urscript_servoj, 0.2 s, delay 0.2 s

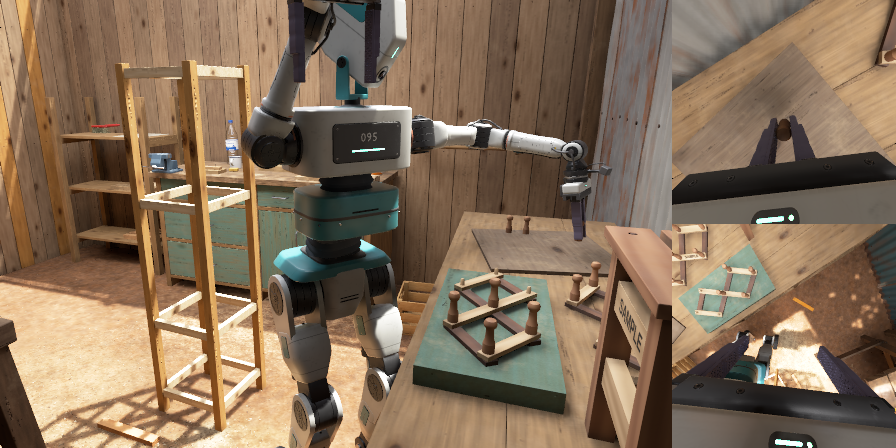R joints 164 -18 147 63 25 111 160, 405 -241 544, 0 0 -100, 0 -100 0, 128. L joints 102 105 -107 84 -92 74 -2, 308 683 89, 17 6 -98, 32 -95 0, 22. Torso joints 369. Base. Camera 1126 -659 515, -83 48 -27, 50 87 -1
servoj([2.8676, -0.3180, 2.5575, 1.0966, 0.4439, 1.9440, 2.7869]) # right
rq_move(0) # right
servoj([1.7820, 1.8276, -1.8738, 1.4666, -1.6132, 1.2890, -0.0275]) # left
rq_move(211) # left
set_torso([0.369])
set_base([0.000, 0.000, 0.0000])

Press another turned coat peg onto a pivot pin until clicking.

servoj([2.8675, -0.3173, 2.5573, 1.0952, 0.4440, 1.9449, 2.7872]) # right
servoj([1.8152, 1.8094, -1.8012, 1.7876, -1.6565, 1.4194, 0.1824]) # left
rq_move(255) # left
set_base([0.000, 0.000, 0.0001])
